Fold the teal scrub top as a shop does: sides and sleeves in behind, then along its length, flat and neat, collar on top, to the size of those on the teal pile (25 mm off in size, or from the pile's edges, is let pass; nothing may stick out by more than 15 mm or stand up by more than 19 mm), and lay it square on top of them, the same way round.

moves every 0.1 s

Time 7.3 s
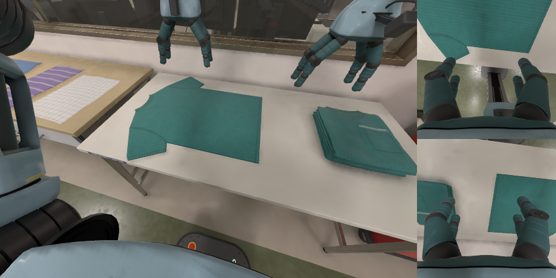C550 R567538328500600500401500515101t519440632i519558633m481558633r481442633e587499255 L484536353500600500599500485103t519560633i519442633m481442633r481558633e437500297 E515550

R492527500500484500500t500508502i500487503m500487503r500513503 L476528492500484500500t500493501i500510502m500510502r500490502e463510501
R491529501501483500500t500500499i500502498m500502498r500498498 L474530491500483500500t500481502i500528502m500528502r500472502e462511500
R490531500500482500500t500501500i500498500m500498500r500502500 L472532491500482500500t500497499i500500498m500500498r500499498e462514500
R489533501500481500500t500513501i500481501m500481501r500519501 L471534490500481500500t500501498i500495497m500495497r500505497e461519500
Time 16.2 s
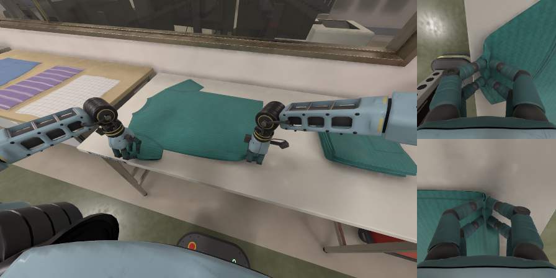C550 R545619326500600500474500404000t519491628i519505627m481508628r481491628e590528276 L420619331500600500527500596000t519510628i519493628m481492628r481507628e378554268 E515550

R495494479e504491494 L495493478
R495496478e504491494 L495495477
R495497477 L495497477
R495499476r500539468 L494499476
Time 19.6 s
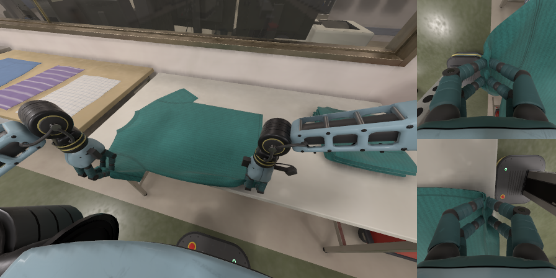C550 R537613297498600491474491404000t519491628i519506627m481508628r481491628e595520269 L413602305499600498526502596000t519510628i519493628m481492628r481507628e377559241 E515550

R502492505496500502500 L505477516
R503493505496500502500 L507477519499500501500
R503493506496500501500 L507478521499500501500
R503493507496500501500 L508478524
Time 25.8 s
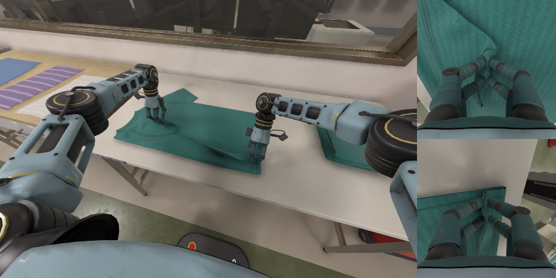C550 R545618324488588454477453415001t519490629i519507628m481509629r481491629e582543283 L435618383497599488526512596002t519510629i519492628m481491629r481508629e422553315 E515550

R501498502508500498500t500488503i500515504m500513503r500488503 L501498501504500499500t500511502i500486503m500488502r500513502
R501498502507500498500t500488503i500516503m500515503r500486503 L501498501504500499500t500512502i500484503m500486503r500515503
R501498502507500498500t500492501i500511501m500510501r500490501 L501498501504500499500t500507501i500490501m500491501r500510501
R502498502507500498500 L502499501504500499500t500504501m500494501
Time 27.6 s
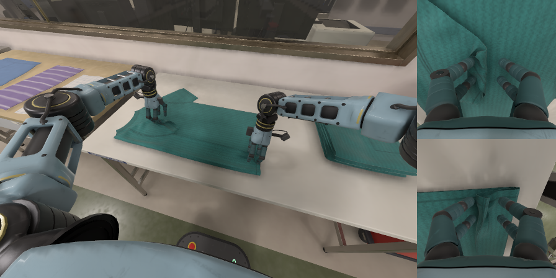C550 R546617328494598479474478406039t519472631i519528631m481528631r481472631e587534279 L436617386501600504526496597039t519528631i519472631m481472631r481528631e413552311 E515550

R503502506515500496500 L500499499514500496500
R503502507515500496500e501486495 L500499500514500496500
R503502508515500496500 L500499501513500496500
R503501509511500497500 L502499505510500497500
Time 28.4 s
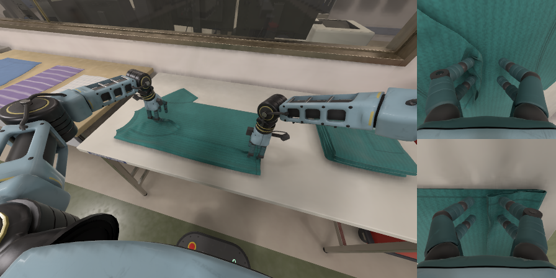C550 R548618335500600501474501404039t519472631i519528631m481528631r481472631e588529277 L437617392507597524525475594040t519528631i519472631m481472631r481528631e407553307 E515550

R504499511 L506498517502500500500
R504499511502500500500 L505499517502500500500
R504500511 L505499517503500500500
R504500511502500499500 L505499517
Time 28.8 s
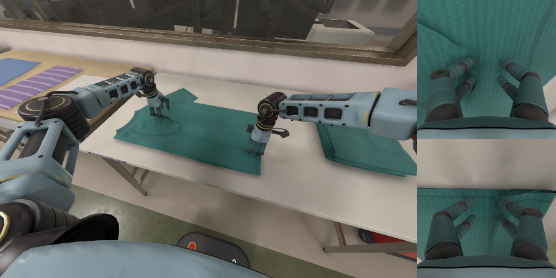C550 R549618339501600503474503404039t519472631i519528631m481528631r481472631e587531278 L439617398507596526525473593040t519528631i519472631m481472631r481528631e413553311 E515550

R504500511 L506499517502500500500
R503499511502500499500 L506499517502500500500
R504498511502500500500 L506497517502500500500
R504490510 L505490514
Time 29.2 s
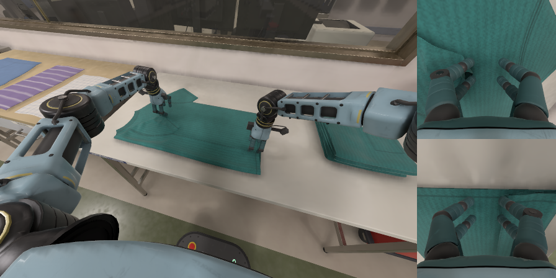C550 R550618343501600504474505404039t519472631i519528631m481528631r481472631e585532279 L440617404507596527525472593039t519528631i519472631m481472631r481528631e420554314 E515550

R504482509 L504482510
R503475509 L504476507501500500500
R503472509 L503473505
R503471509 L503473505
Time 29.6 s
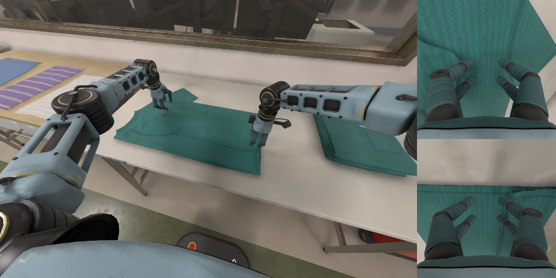C550 R551612346501600505474505404039t519472631i519528631m481528631r481472631e585531279 L442611407508596528525471592039t519528631i519472631m481472631r481528631e426553316 E515550

R503473508 L503474505
R502480505 L503481503
hold
hold
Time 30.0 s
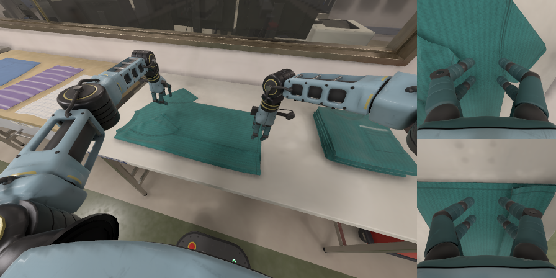C550 R552605348501600505474505404039t519472631i519528631m481528631r481472631e584529279 L442605409508596528525471592039t519528631i519472631m481472631r481528631e430550317 E515550

hold
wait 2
L500498497
R499499498 L499498495 B502500499
R498499496 L497499494 B503500498
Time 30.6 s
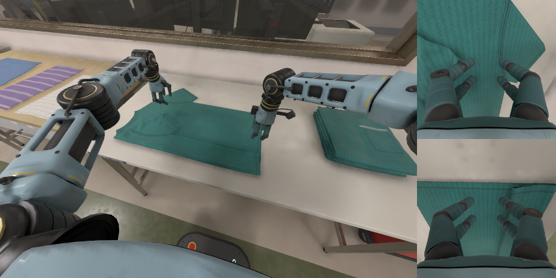C550 R552604348501600505474505404039t519472631i519528631m481528631r481472631e584529279 L442604409508596528525471592039t519528631i519472631m481472631r481528631e430550317 E515550

R497500496 L496500492 B504500498
R497500494500499500500 L495500491500499500500 B505500498
R495499493 L493498489 B506500497
R494499492 L492498487 B507500496
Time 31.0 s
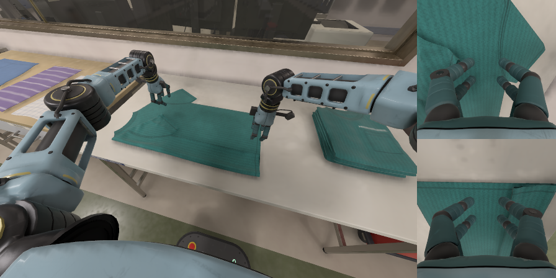C550 R550604347501600505474505403039t519472631i519528631m481528631r481472631e584528279 L440604407507596528524471592039t519528631i519472631m481472631r481528631e424550315 E515550

R493500491500499500500 L491499486500499500500 B508500496
R493500490e500498500 L490499484e477495491 B510500495
R492500489500498500500e500495498 L489499483500499500500 B511501494
R491499488 L488499481500498500500 B511501494
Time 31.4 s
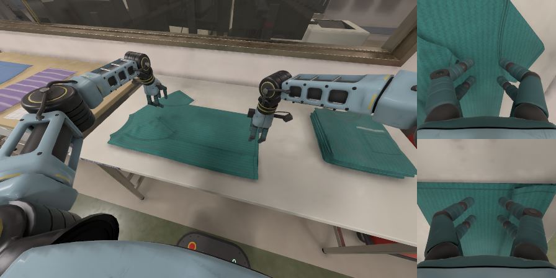C550 R548605344501600505476505403039t519472631i519528631m481528631r481472631e584527278 L437604403507595529524470593039t519528631i519472631m481472631r481528631e415548312 E515550

R490499486500498500500 L487500479 B512500494
R489499485 L485499478 B513500494
R490499485500498500500 L485498478500498500500 B514500493
R489500485 L484499477 B514500492
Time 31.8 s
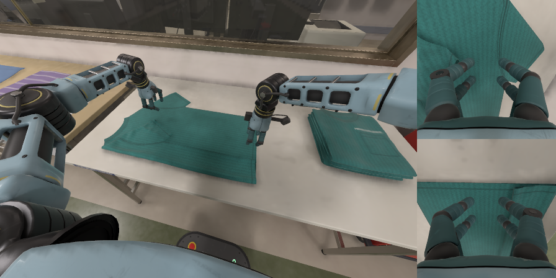C550 R544605340502600505477506403039t519472631i519528631m481528631r481472631e585525277 L432605397506595529522470593039t519528631i519472631m481472631r481528631e406548307 E515550

R487500483500498500500 L484499475499498499500 B515500492
R487500482500498501500 L484499474499498500500 B516500492
R486499482500498501500 L483499473499498500500 B516500492
R487499482500497501500 L482499473500498500500 B516501492
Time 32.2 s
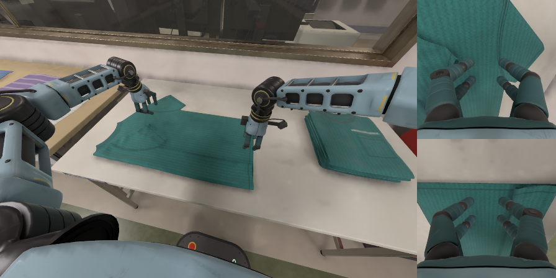C550 R540605335501600506480506402039t519472631i519528631m481528631r481472631e585523276 L427605389506596529519470594039t519528631i519472631m481472631r481528631e398548301 E515550

R486499481 L482499471500498500500 B517501491
R486499480500497500500 L481499471500498500500 B518500491
R486500480 L482499471499497500500 B518500491
R487500480499498500500 L483499471 B517500491
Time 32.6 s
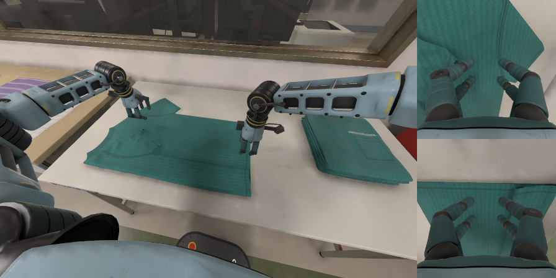C550 R536605329501600506482506402039t519472631i519528631m481528631r481472631e585521275 L421605380505595529517470594039t519528631i519472631m481472631r481528631e390548292 E515550

R486500479499498500500 L482499470500497500500 B517500491
R485499479500497500500 L481499469500498500500 B518500491
R486499480500497500500 L482499469500498500500 B518501491
R487500480 L483499470499498500500 B517501491
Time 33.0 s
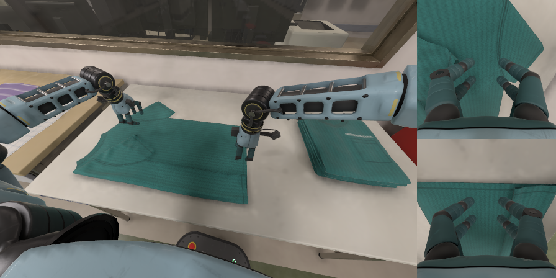C550 R531604323501600506485506401039t519472631i519528631m481528631r481472631e584519275 L415605371504595530514470594039t519528631i519472631m481472631r481528631e384549283 E515550

R487500480500498500500 L483499471499498500500 B517500491
R487499479500498500500 L483499470499497500500 B517500491
R488499480500497500500 L485499471 B517500491
R488500481 L485499472500498500500 B516500492
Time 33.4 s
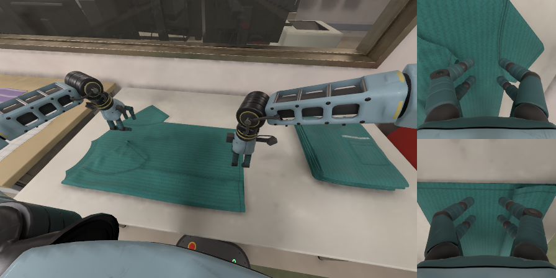C550 R526605317501600506488506401039t519472631i519528631m481528631r481472631e583517274 L409605362503596529512471595039t519528631i519472631m481472631r481528631e380550274 E515550

R488500481500498500500e494494499 L485499473500498500500 B515500492
R489500482500498501500e494494499 L486499473500498500500 B515500492
R490499482500498501500 L487499474500498500500e495505475 B514500493
R491499484 L488500476499498500500e496506476 B514500493
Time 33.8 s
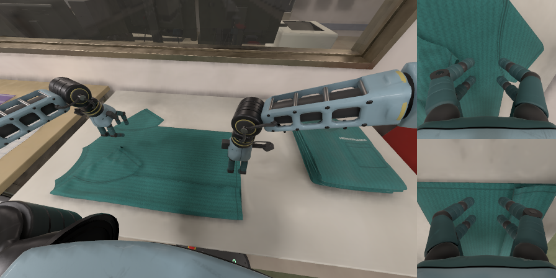C550 R522605312501600506490506401039t519472631i519528631m481528631r481472631e581515274 L404604353503595530510470595039t519528631i519472631m481472631r481528631e377551265 E515550

R491499484499498500500 L488499477 B513501493
R491500485 L489499478500498500500 B512501494
R492500486500498500500 L489500479 B511500495
R493500486 L491499481500498500500 B510500495
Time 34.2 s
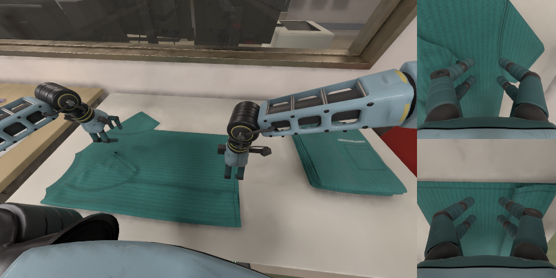C550 R520605307501600505492505400039t519472631i519528631m481528631r481472631e580513273 L401605346502595530508470595039t519528631i519472631m481472631r481528631e376552257 E515550

R495499487500498500500 L493498482 B509500495
R495499489 L493499485 B508500496
R495499491 L494500486500499500500 B507500496
R496500492500499500500 L495500488 B506500497
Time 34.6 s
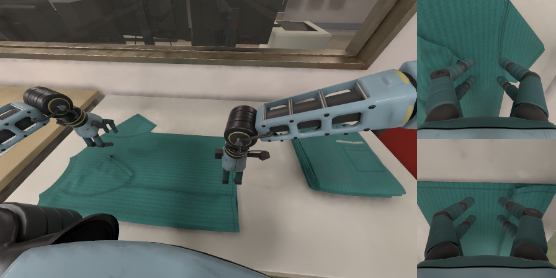C550 R517604304501600505493505400039t519472631i519528631m481528631r481472631e579513273 L398605341502596529506470595039t519528631i519472631m481472631r481528631e376553251 E515550

R497500493 L496499490 B505500497
R498500494 L497499491 B504500498
R498500495 L498499494
L498499495 B501500500
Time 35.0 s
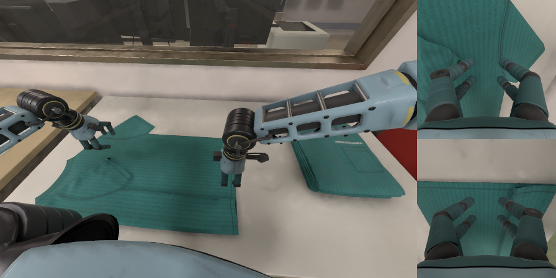C550 R516605302501600505494505400039t519472631i519528631m481528631r481472631e578512273 L397605339501596530506470595039t519528631i519472631m481472631r481528631e376553248 E515550

hold
hold
hold
R502501508 L502501509498500500500
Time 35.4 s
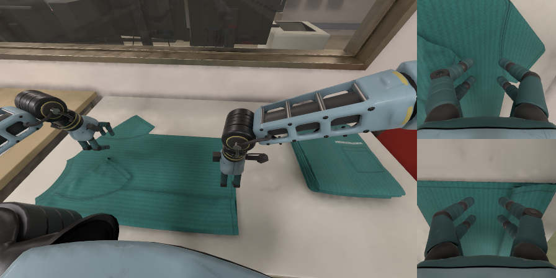C550 R516605302501600505494505400039t519472631i519528631m481528631r481472631e578512273 L396605338502596530506470595039t519528631i519472631m481472631r481528631e376553248 E515550

R503503517 L503502519497500500500
R504505528499500500500 L505504530495500500500
R504506536 L506506537494500501500
R505507541499500500500 L508507543493500501500
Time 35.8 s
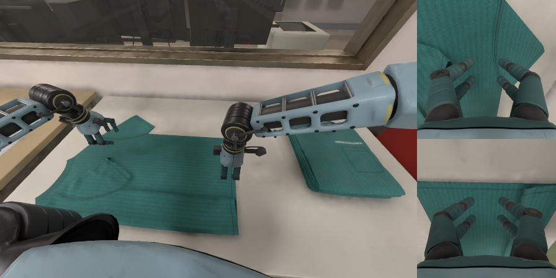C550 R517606309501600504494504400039t519472631i519528631m481528631r481472631e577516276 L397606346502597525506475597039t519528631i519472631m481472631r481528631e376552259 E515550

R506508544499500500500 L508507546492500501500
R506508546499500501500 L508507549492500501500
R506509548499500501500 L508507551491500501500
R506508549 L508508552491500501500
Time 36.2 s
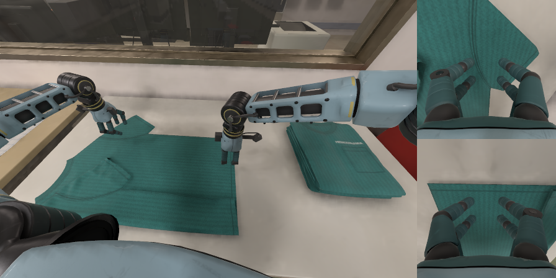C550 R519609324500600502494502400039t519472631i519528631m481528631r481472631e575523280 L399609361501599515506485599039t519528631i519472631m481472631r481528631e382550279 E515550

R506508548500500500500 L508508551492500501500
R506507545500500500500 L508507549493500501500e546499561
R505507541499500500500 L508506545493500501500e552500557
R504506536 L507505540494500501500
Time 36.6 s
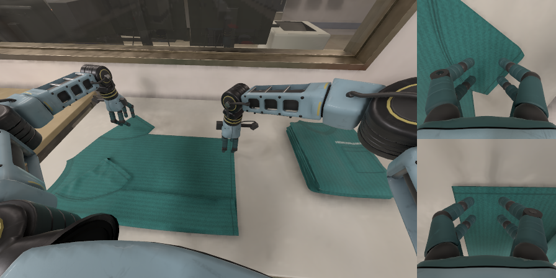C550 R520612339500600500494500400039t519472631i519528631m481528631r481472631e569532284 L402612377501600504506496600039t519528631i519472631m481472631r481528631e396550298 E515550

R504505531 L506504533495500501500
R502503520 L504501521
R501501510
hold
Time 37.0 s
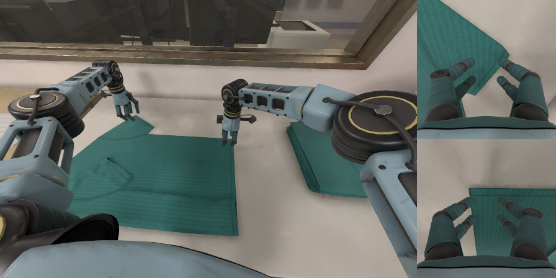C550 R521613347500600499494499400039t519472631i519528631m481528631r481472631e564538286 L403613386501600499506501600039t519528631i519472631m481472631r481528631e411551309 E515550

hold
hold
hold
R501509500 L500509498
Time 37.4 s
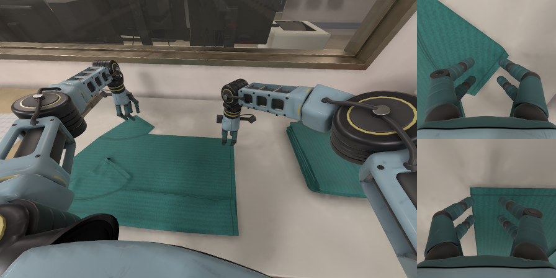C550 R521613347500600500494500400039t519472631i519528631m481528631r481472631e564538286 L403613386500600500506500600039t519528631i519472631m481472631r481528631e411551310 E515550

R501518500 L498517498
R501522500 L498521498
R501520500 L499520498
R501515500 L501514498
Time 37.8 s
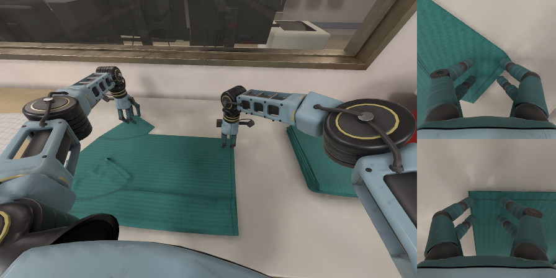C550 R521619348500600500494500400039t519472631i519528631m481528631r481472631e563541287 L402619386500600500506500600039t519528631i519472631m481472631r481528631e413554311 E515550

R501510499 L501510498
R501506498
hold
Ri500501500 L501502498
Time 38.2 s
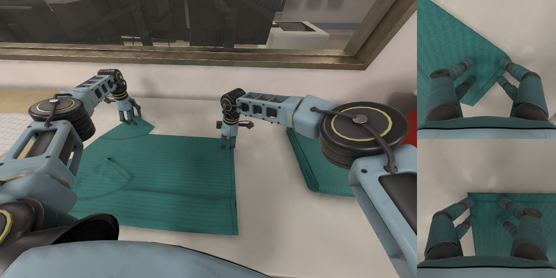C550 R521621348500600500494500400039t519472631i519527631m481527631r481472631e562543288 L402621387500600500506500600039t519528631i519472631m481472631r481528631e414555312 E515550

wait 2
R500502498t500501499i500500501m500500501r500501499 L501502497t500499500m500501500r500499500
Rt500507498i500491498m500491498r500510497 L501501496t500493498i500510498m500511498r500490498
R500502497t500516495i500477493m500477493r500524492 L501501495t500483495i500524492m500525492r500476492
R501501497t500525491i500464484m500464484r500536484 Lt500474490i500537483m500538483r500463483
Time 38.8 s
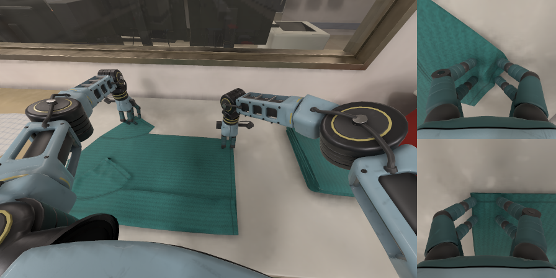C550 R521622348500600500494500400025t519479629i519520629m481520629r481480629e562543288 L402621386500600500506500600025t519521629i519480629m481480630r481520629e413555311 E515550

R501500496t500528486i500460475m500460475r500540476 L500500496t500472487i500539477m500539476r500461477
R501499495t500518493i500476486m500475486r500524487 L501498495t500483493i500523488m500523487r500477488
Rt500511497i500486494m500482492r500517493 L501498494t500490498i500513496m500516494r500484494
R500499495t500506500i500492498m500488496r500511497 L500498494t500494500i500507499m500510497r500490497
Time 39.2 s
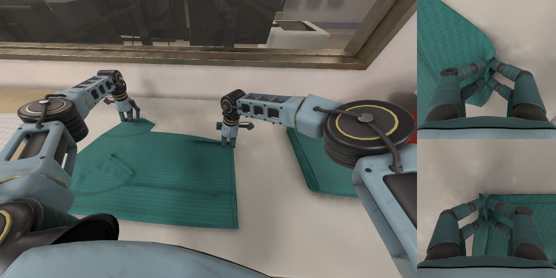C550 R521622347500600500494500400000t519490626i519506625m481508626r481493626e563542287 L402622385500600500506500600000t519510627i519494625m481492626r481508626e410555309 E515550

Ri500492498m500490496r500509497 L500499495t500495500i500506499m500509498r500492498
R500500496t500505499i500494498m500491497r500508498 L500499495t500496499i500504499m500507498r500493498
R501500496t500504500i500495499m500493498r500507499 Lt500497500i500502500m500504499r500496499
R501500496t500506499i500493498m500491497r500508498 L501499495t500496499i500503499m500505498r500495498
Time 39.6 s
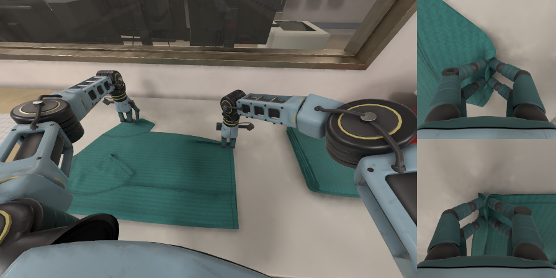C550 R521622346500600500494500400001t519490628i519507627m481509628r481493627e564541287 L402622384500600500506500600001t519510628i519494627m481492628r481508628e408554308 E515550

R501500496t500510496i500487494m500484493r500514493 Lt500494498i500507498m500509496r500491497
R501500496t500512495i500483491m500480490r500518491 L501500495t500492497i500510496m500512495r500488495
R501501496t500513494i500481490m500479489r500519490 Lt500486493i500519490m500521489r500479489
R501501495t500516492i500478487m500475485r500523486 L500500495t500482491i500524486m500526484r500475485
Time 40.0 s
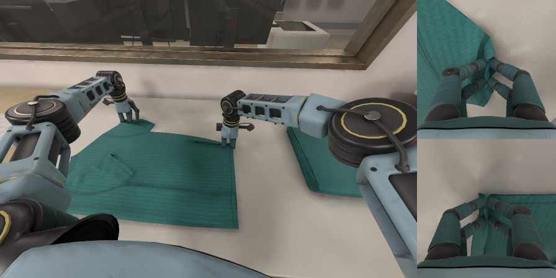C550 R521621345500600500494500400000t519491629i519506627m481508629r481493628e565541287 L402621383500600500507500600000t519510629i519494627m481492628r481508628e407554307 E515550

R500501495t500523487i500469478m500467476r500532477 Lt500476486i500531477m500533475r500467476
Rt500525484i500466473m500464471r500535472 L501499495t500474483i500534473m500536471r500464472
R500501496t500527482i500464470m500462468r500537469 Lt500472482i500535471m500537469r500463469
R501500496 L501500496m500538468r500462469
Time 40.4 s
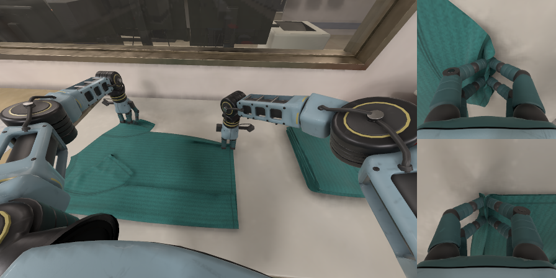C550 R521622344500600500494500400000t519491629i519506627m481508629r481493628e565540287 L402621382500600500506500600000t519510629i519494627m481493628r481508628e405554307 E515550

L500500496
hold
Li500535470
hold
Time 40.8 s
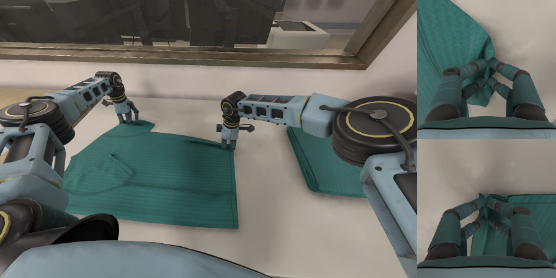C550 R521621344500600500494500400000t519491629i519506627m481508629r481493628e566540287 L402621382500600500506500600000t519510629i519494627m481493628r481508628e405554306 E515550

hold
R500499498501500500500 L501494498501500500500
R500496498502500500500 L501488498
R500494498503500500500 L501482497502500500500
R501492498503500500500 L500479495503500500500t500472481
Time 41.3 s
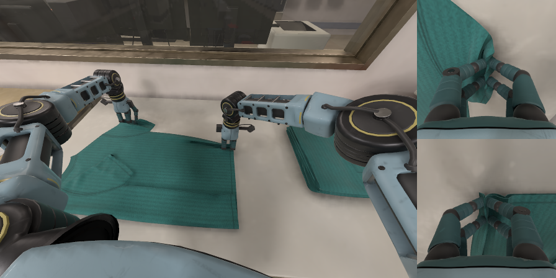C550 R521621343500600502494502400000t519491629i519506627m481508629r481493628e566539286 L402619382500600501506499600000t519510629i519494627m481492628r481508628e403552305 E515550

R501491497504500500500 L501477494503500500500
R501491496504500500500 L500477492503500500500
R500490496504500500500 L500476491503500500500
R500491495504500500500 L500476489503500500500
